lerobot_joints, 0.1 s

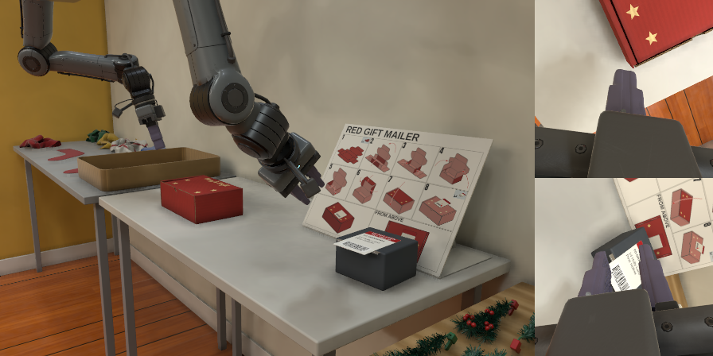R joints -5 78 -75 72 43 25 14, 294 -578 187, 74 31 -60, 66 -19 72, 31. L joints -5 37 -34 115 -53 -54 65, 303 141 186, 21 -24 -95, -57 -82 8, 0. Torso joints 752. Base. Camera -269 -1239 392, 57 80 -21, 82 -58 0
{"right_j1.pos": -5.2, "right_j2.pos": 77.9, "right_j3.pos": -75.5, "right_j4.pos": 71.8, "right_j5.pos": 43.0, "right_j6.pos": 25.1, "right_j7.pos": 13.7, "right_grip.pos": 33, "left_j1.pos": -5.2, "left_j2.pos": 37.4, "left_j3.pos": -33.9, "left_j4.pos": 114.9, "left_j5.pos": -52.8, "left_j6.pos": -54.4, "left_j7.pos": 64.6, "left_grip.pos": 0, "t1.pos": 752.4, "forward.pos": 0.0, "left.pos": 0.0, "turn_left.pos": 0.0}

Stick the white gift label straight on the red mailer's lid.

{"right_j1.pos": -2.7, "right_j2.pos": 75.2, "right_j3.pos": -78.1, "right_j4.pos": 59.3, "right_j5.pos": 48.3, "right_j6.pos": 31.9, "right_j7.pos": 14.4, "right_grip.pos": 33, "left_j1.pos": -5.3, "left_j2.pos": 40.4, "left_j3.pos": -33.0, "left_j4.pos": 117.1, "left_j5.pos": -55.1, "left_j6.pos": -54.3, "left_j7.pos": 64.2, "left_grip.pos": 0, "t1.pos": 752.3, "forward.pos": 0.0, "left.pos": -0.1, "turn_left.pos": 0.0}
